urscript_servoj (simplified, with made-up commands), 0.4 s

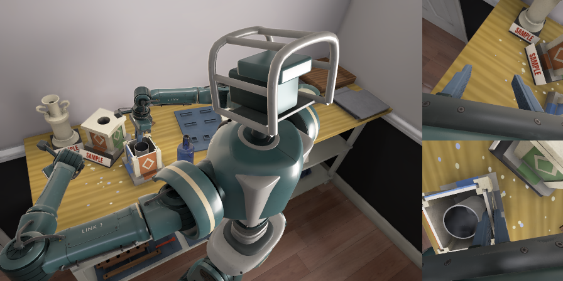R joints 75 4 -79 64 -105 82 -20, 537 45 134, 5 16 -99, 98 -22 1, 7. L joints 76 72 -88 112 -131 55 57, 534 354 181, 64 5 -76, 8 -100 0, 70. Torso joints 488. Base. Camera -214 457 968, 47 -54 -70, -70 -71 9
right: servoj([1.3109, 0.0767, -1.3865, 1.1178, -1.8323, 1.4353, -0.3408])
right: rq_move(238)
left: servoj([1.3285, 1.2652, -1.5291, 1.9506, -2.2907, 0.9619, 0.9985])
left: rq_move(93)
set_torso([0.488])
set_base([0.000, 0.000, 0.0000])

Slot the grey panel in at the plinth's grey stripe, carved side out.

right: servoj([1.3050, 0.0763, -1.3906, 1.1153, -1.8369, 1.4267, -0.3417])
right: rq_move(203)
